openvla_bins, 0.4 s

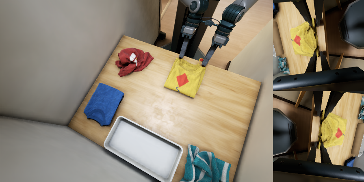R 274 -219 867, -11 76 64, -47 52 -71, 16. L 395 -165 832, -19 73 66, 42 -55 72, 16. Camera 812, -12 -32 -94

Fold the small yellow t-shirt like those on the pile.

131 113 114 150 136 121 32 130 114 114 149 137 123 32
